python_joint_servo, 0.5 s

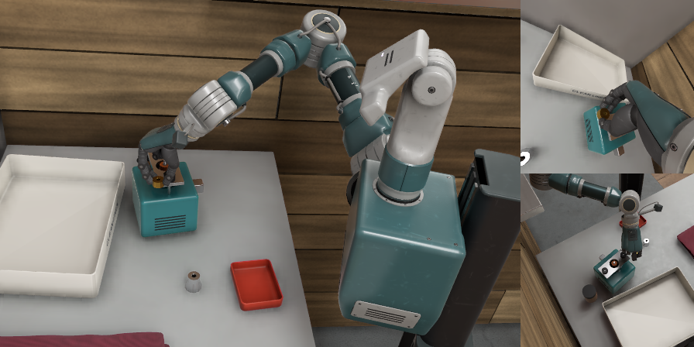R joints 125 56 -120 125 -110 70 -100, 503 -168 186, -1 2 -100, 99 -14 -1, 16, tips 14 29 124, 24 60 126, 6 60 125, -10 43 56, -22 42 51. Torso joints 623. Base. Camera 183 781 953, 9 -80 -59, -98 -19 11
arm.servo_j([2.190, 0.981, -2.093, 2.178, -1.926, 1.216, -1.742])
arm.gripper.move(0.016)
arm.move_thumb(0.014, 0.029, 0.124)
arm.move_index(0.024, 0.060, 0.126)
arm.move_middle(0.006, 0.060, 0.125)
arm.move_ring(-0.010, 0.043, 0.056)
arm.move_little(-0.022, 0.042, 0.051)
torso.move(0.623)
base.move(0.000, 0.000, 0.000)

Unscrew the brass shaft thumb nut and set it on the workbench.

arm.servo_j([1.971, 0.645, -2.108, 2.188, -2.093, 1.368, -1.137])
arm.gripper.move(0.000)
arm.move_thumb(0.018, 0.054, 0.115)
arm.move_index(0.021, 0.045, 0.120)
arm.move_middle(0.006, 0.051, 0.121)
arm.move_ring(-0.010, 0.042, 0.056)
arm.move_little(-0.021, 0.042, 0.051)
